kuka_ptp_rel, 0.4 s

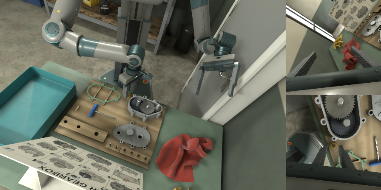R joints 52 19 -77 103 -126 96 33, 504 -27 35, 0 0 -100, 70 -71 0, 40. L joints 8 27 4 128 38 -63 132, 643 289 268, 88 -32 -36, -48 -55 -68, 128. Torso joints 814. Base. Camera 1041 -102 757, -58 17 -79, 4 98 18

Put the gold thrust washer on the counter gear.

R: PTP_REL {A1 -0.30, A2 -0.06, A3 -0.27, A4 -0.64, A5 -0.32, A6 -0.57, A7 -0.34}
